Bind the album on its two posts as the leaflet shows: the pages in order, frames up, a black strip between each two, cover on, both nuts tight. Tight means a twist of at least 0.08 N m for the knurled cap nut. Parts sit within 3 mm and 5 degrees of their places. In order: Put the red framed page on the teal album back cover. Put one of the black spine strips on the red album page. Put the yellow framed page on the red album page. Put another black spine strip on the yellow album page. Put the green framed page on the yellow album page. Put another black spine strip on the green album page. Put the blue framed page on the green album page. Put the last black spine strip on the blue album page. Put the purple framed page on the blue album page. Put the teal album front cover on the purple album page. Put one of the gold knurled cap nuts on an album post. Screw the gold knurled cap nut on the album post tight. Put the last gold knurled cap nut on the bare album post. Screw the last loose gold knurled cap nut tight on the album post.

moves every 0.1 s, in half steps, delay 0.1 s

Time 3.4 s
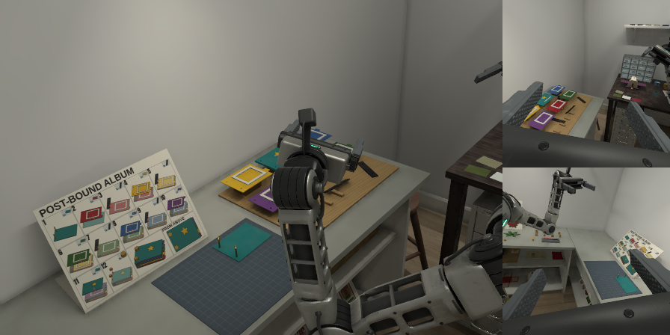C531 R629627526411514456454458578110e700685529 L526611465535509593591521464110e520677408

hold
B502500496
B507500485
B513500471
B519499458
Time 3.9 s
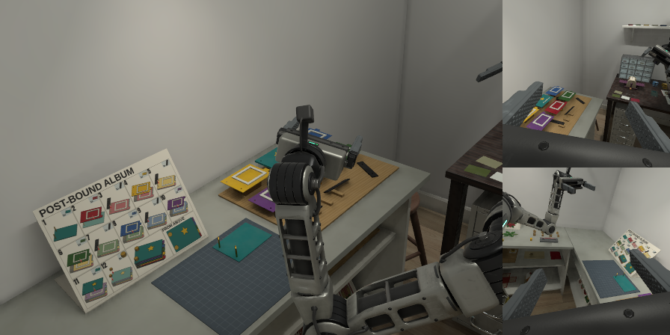C531 R631627527410514458457457580110e701685528 L526611469537509592590521461110e519677411

R500500502 L500500504 B525499448
R502500502 B529498439
B531498432
B533498427
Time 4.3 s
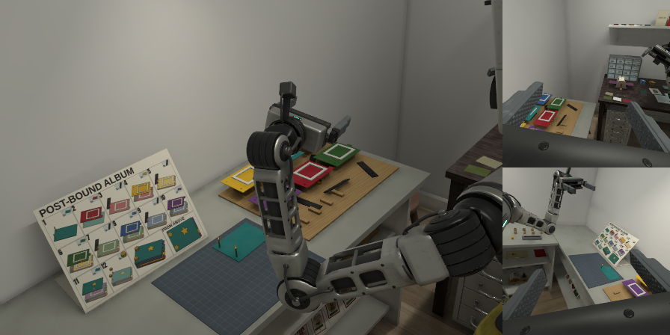C531 R639627535404514474471458586110e708685524 L525611495552509585582521447110e510677436

B534498426
B533498427
B531498431
B529498438
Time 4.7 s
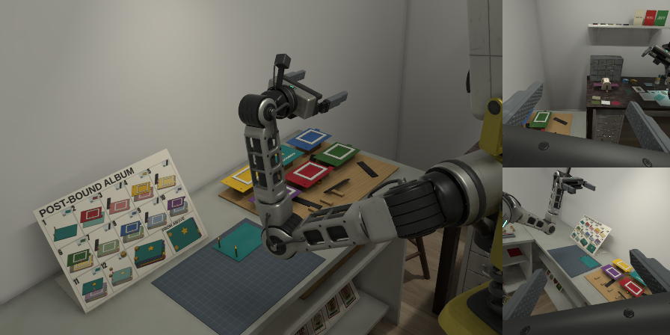C531 R652627542401514496491458590110e716685516 L532611529570509571568521430110e503677474

B525498446
B520499457
B514500469
B508500482
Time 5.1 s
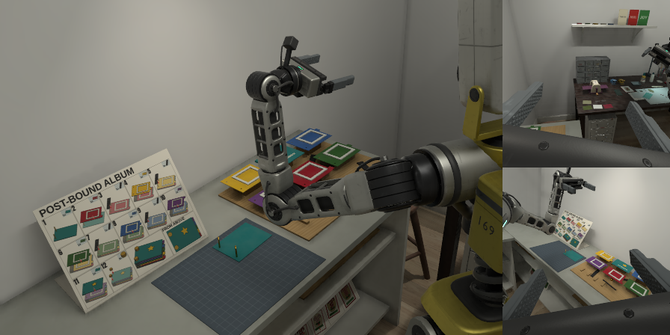C531 R662627545402514511504458590110e722685509 L541611551580509559557521420110e505677503

L498500496 B503500495
R498500500 B501500506
L498500498 B503500516
B506500524
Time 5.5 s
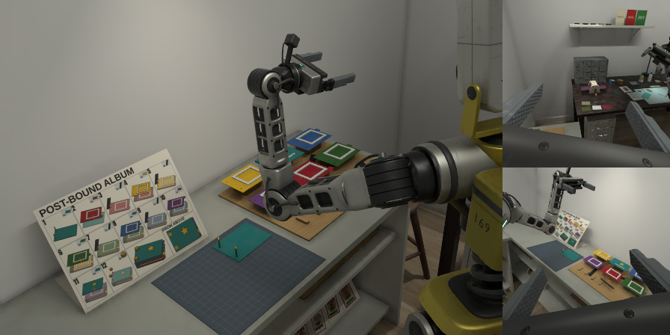C531 R661627546402514512505457590110e722685509 L541611552580509559556521420110e505677508

L498500502 B509500532
B511500540
B513501548
R498500500 L498500500 B515501555
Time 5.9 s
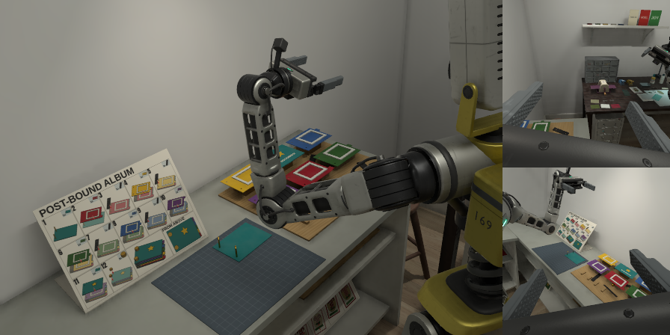C531 R652627555401514501495458590110e717685522 L532611548574509567564521426110e501677501

B516501562
B517501567
L500500498 B518501571
B519501575
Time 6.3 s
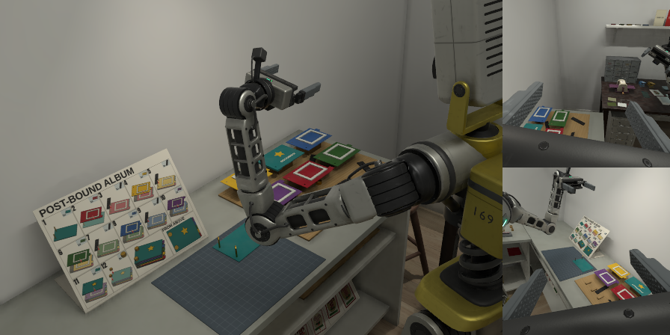C531 R631627568403514482478458588110e703685547 L515611537559509580577521440110e494677486

B520502579
R498500500 B521502580
B521501581
B521501581
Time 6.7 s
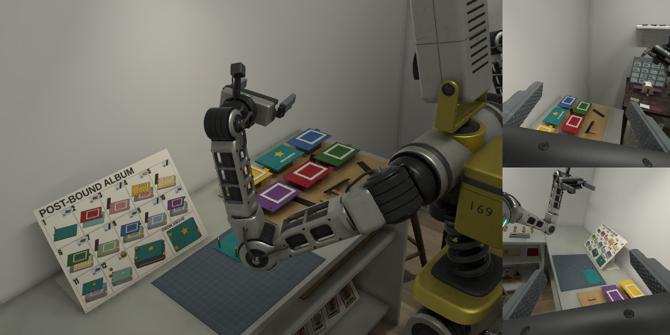C531 R603627578410514459457458580110e678685574 L498611520538509592589521461110e490677466

B520502580
B520502578
B519501576
B518501572
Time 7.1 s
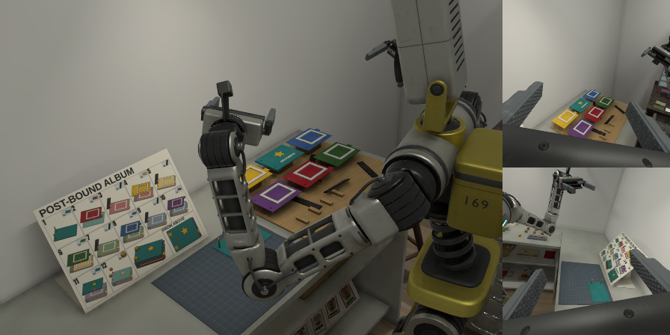C531 R574627580422514439439458567110e647685595 L485611499515509598596521483110e491677444

B517501567
B516501561
B514501555
B513501548
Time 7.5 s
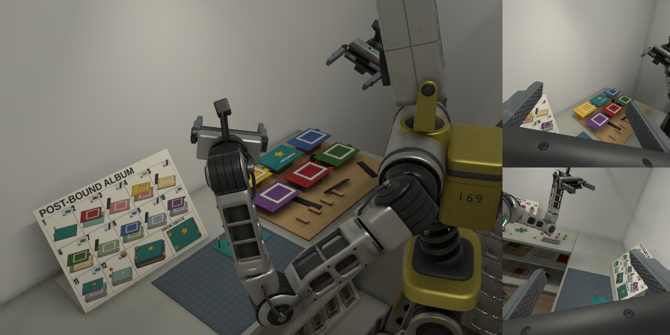C531 R549627577436514424427458554110e617684607 L479611480495509599598521503110e495677427

B511500540
R502500502 L500500502 B508500532
B506500524
B504500515
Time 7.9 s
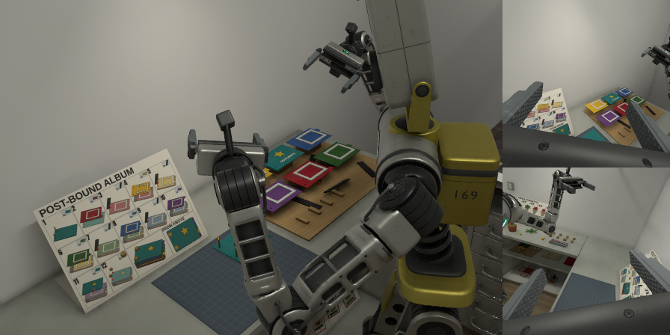C531 R536627574445514418421458545110e598685611 L477611469484509598597521514110e500677417

L500500502 B502500506
hold
hold
hold
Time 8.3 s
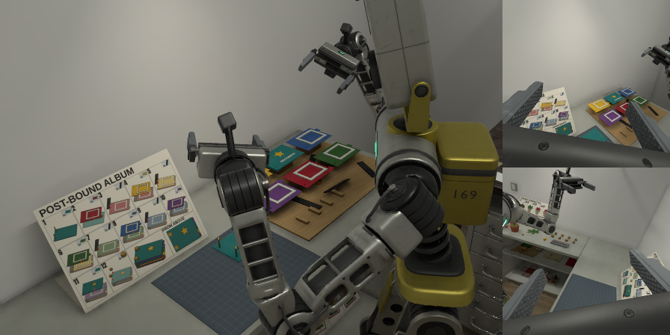C531 R534627573447514417421458544110e594685611 L477611467482509598596521516110e501677415

R500500500
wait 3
R498498498
R496494494498496500500
R494492488496494498500
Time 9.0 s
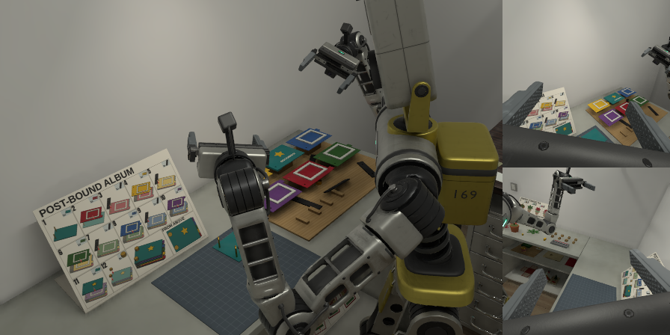C531 R534627573447514417421458544110e594684611 L477611467482509598596521516110e501677415

R492488486494492498500
R488484482492490498500
R486480478490488496500
R482480474488488494500
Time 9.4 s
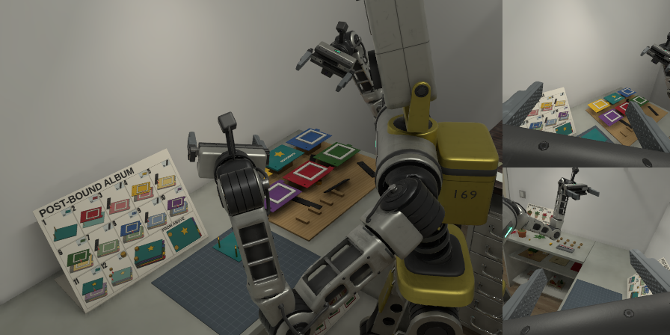C531 R532624570452511413418460541110e592682613 L477611467482509598596521516110e501677415

R480478472484488492500e496478514
R476478470482488490500e498470516
R472478470482488488500
R466480472480490484500
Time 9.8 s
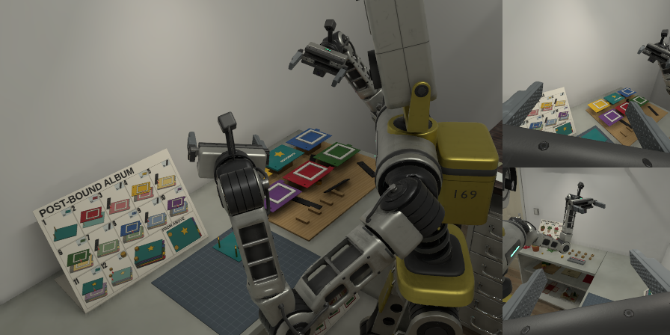C531 R527620564461503408412470536110e591676617 L477611467482509598596521516110e501677415

R458482474480494482500e492464518
R452488476478498478500e498456518
R446494481476502474500e498454516
R438502487476506470500e500454516
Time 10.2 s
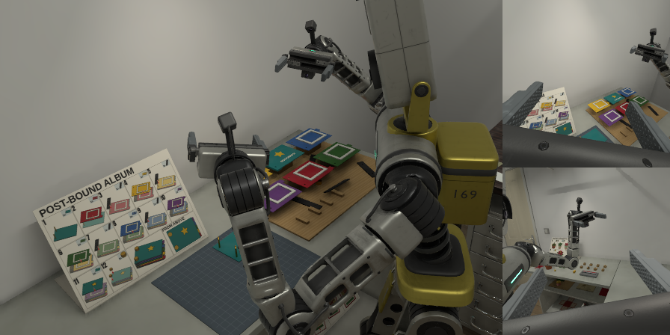C531 R518616558466494406407488534110e589668621 L477611467482509598596521516110e501677415

R428514495478512466500e500452514
R422526505480518464500e502450512
R418538517480524462500e506448510
R416552533482530460500e510448508
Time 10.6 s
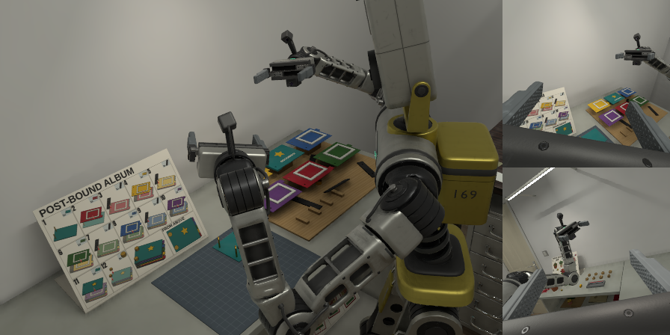C531 R505618556459488410409514540110e589657624 L477611467482509598596521516110e501677415

R416568549484538460500e516446506
R421584567488544458500e520444506
R431596585490548458500
R445602603494554460500e522446498 Le500500500
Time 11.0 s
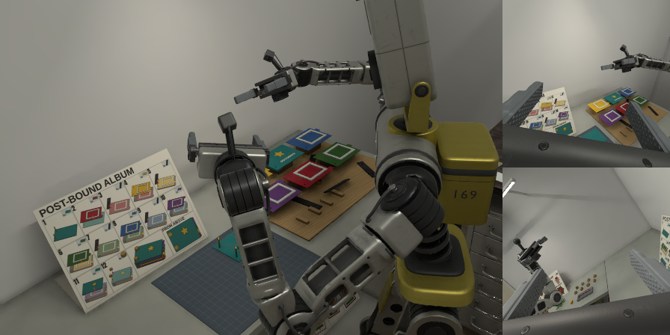C531 R486633567432495427434548558110e592646625 L477611467482509598596521516110e501677415

R461600608502554468500e520458498
R477586608514554480500
R489586608520552482500
R505586608522550482500
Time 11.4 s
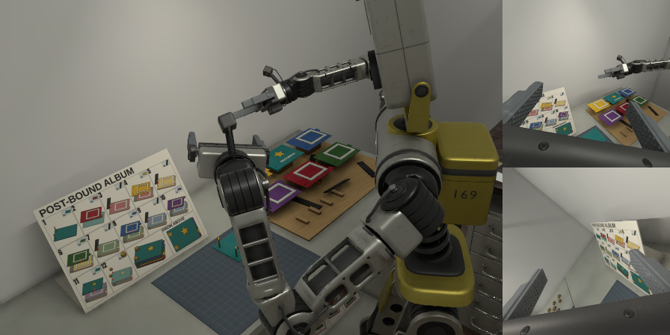C531 R476654590409513460475558577110e596637625 L477611467482509598596521516110e501677415

R519584608524546480500
R533580608524544478500e518488494
R545580604522542476500e518492494
R555574595522540476500e518494494
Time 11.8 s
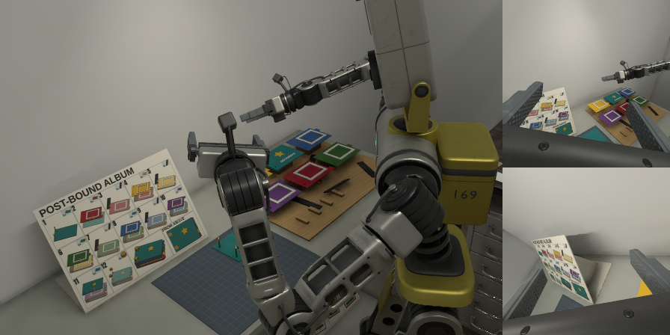C531 R480673614405531498513545589110e600634624 L477611467482509598596521516110e501677415

R563570589520538474500e520494496
R567564579518534474500e520496496
R567556571518530476500e516498496
R567554561514528476500e514498496
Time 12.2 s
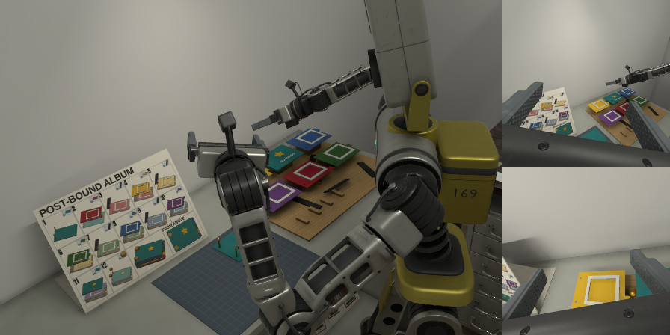C531 R493687633416546529544526586110e605633623 L477611467482509598596521516110e501676415

R564544551512524478500e514502494
R560538541510520480500e512498496
R552530534508516484500e510500496
R542522528508514486500e508500498
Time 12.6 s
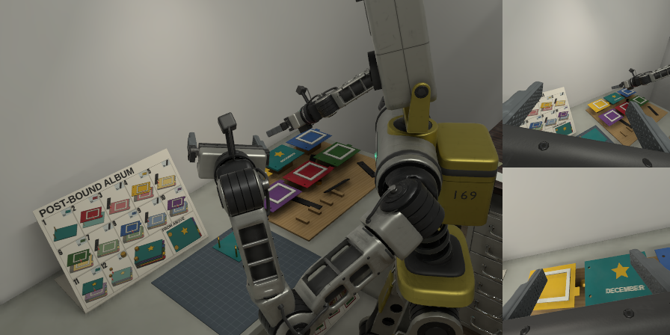C531 R507698645432555548562509578110e608633621 L477611467482509598597521516110e501677415

R534520518506510488500e506504498
R522512512502506492500
R512506506500504496500
R504502502
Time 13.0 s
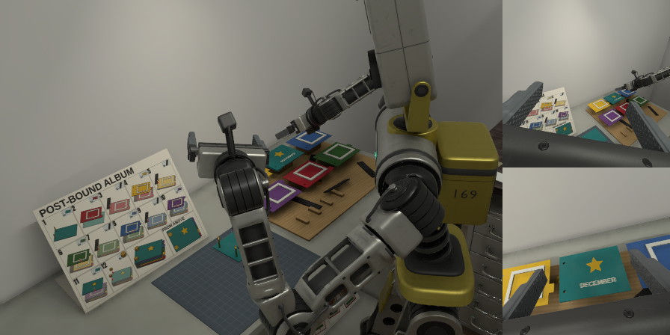C531 R515702649441559555568501573110e609633621 L477611467482509598596521516110e501677415

hold
hold
R508510492500500500495 L500522504498498498500
R518524482500500498500 L498546508498498496500
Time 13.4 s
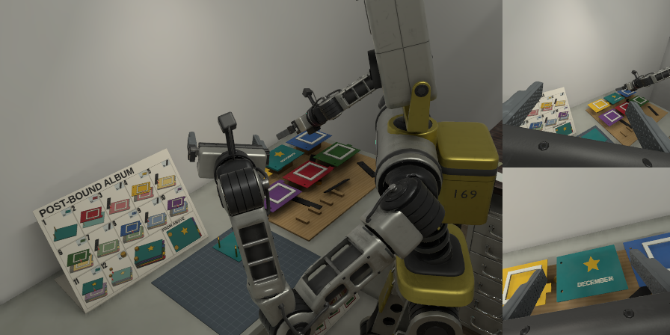C531 R516702650441559556569500572110e609632621 L477612467482509598596521516110e501677415

R528540472498500496500 L496574510496496494500
R536550464496500496500 L494594514494494494500e548568510
R542558460496500496500 L494604516494494492500e556572515
R544562460496500496500 L494606516494492492500e564568515
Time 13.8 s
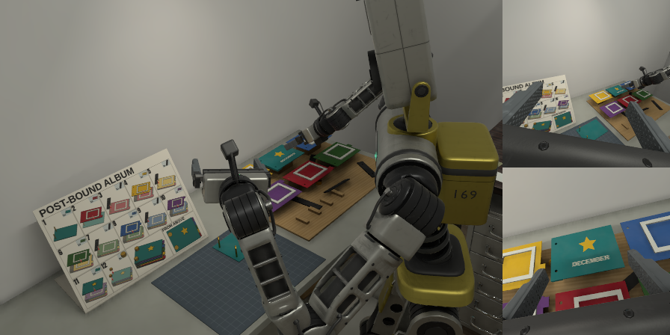C531 R522712643443561555569500572105e610633621 L476629470479514597597517519110e509688416

R540560462496500496500 L494608516492492492500e570562515
R530554470 L494610516492494490500e572556515
R516542484498500498500 L494610516492494490500e574548515
R506530496 L494610518492494492500e574542517
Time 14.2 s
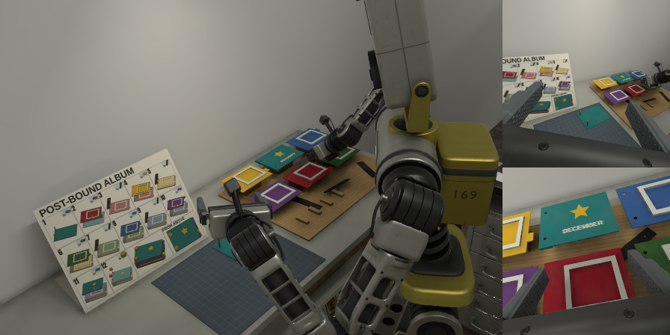C531 R530724635444564553569500572105e607635622 L475653474475520595597512523110e524702420

R502516500 L494608518492494492500e572536517
L494608516492492490500e570530517
L494608514492492490500e568524517
L494610514492492492500e564520517
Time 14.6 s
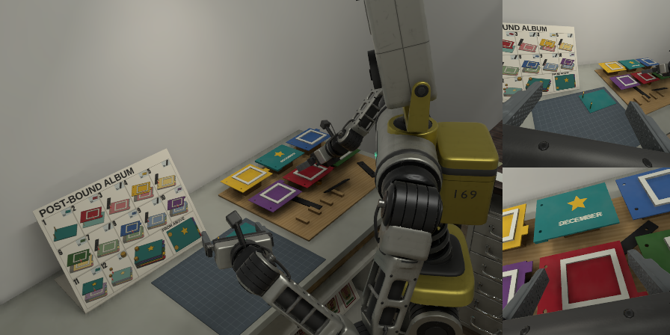C531 R530727635445564553569500572105e605637623 L473677477471527592596507528110e540710424

L496610516494494492500e558516517
L496608516494494492500e550512520
L494602516492492492500e542508518
L494594514492492492500e532506516
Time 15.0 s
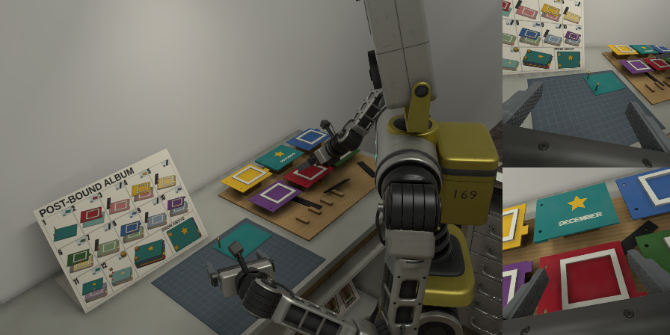C531 R530727635445564553569500572105e605637623 L472701481469533589595503532110e553714428

L496572510496496494500e522504514
L498546506498498496500
L500520502498498498500
L500506500
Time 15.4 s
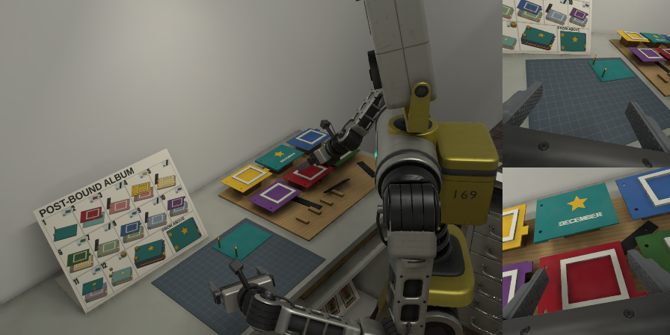C531 R530727635445564553569500572105e605637623 L472714483468537587594500535110e558715431

L500500500
hold
R500502500
R500512500
R500524500
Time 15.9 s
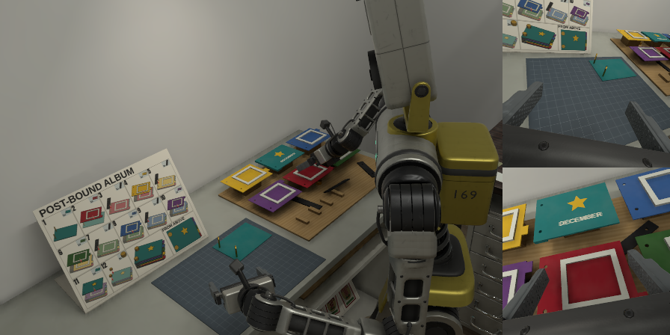C531 R530727635445564553569500572105e605637623 L472715483467537587594500535110e559715431

R500528500
R500526500
R500520500
R502514500
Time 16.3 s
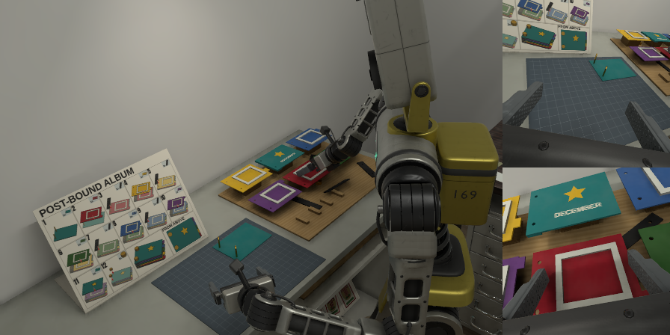C531 R530733635445564553569500572105e602640624 L472715483467537587594500535110e559715431

hold
R500502500
hold
R500500500500500500473
hold
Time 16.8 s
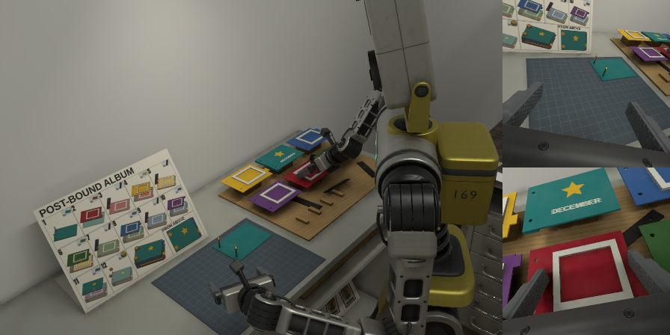C531 R530734635445564553569500572105e601642624 L472715483467537587594500535110e559715431

hold
hold
R500490500
R500474500
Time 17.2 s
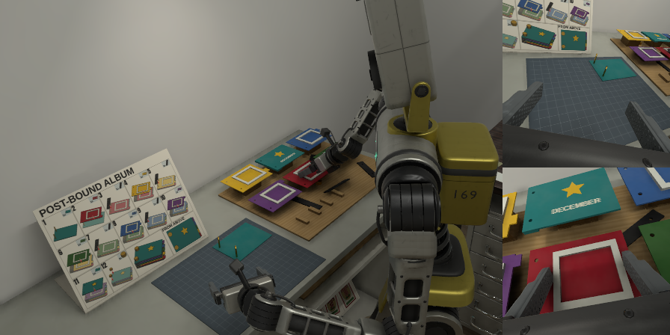C531 R530734635445564553569500572092e601642624 L472715483467537587594500535110e559715431

R498464500
R498464500
R500474500
hold
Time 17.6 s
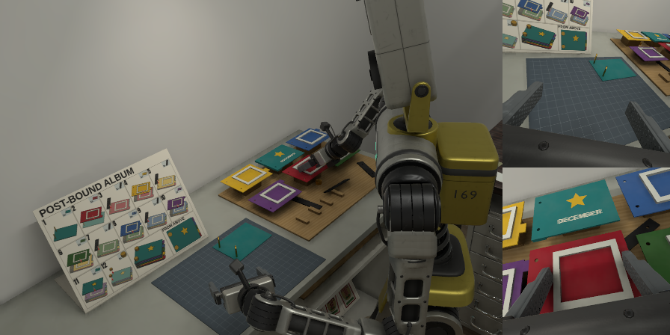C531 R530728635445564553569500572092e605638623 L472715483467537587594500535110e559715431

R500498500
hold
hold
R490500482
R476500462
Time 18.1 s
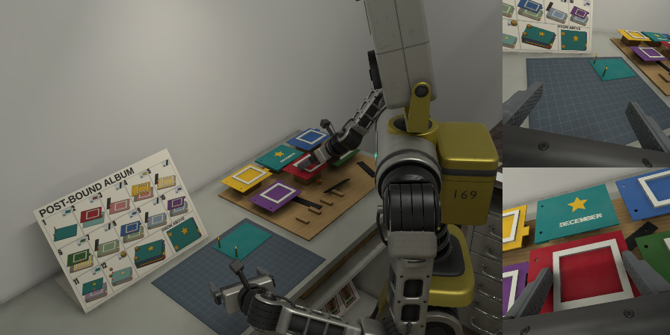C531 R530726635445564553569500572092e606637623 L472715483467537587594500535110e559715431

R461500440
R451502424500498500500
R445502415
R445500411500498500500
